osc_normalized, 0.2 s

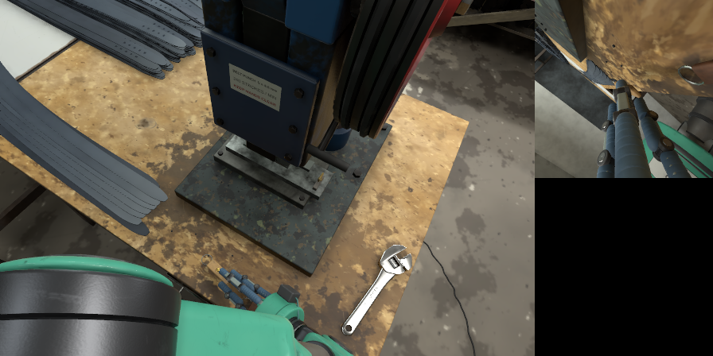R 538 95 61, -51 75 -43, 24 -35 -90, 28. Camera 555 -105 858, 15 49 -86, 97 -23 4

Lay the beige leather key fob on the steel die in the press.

[0.024, 0.078, 0.100, 0.004, -0.001, -0.229, 0.66]
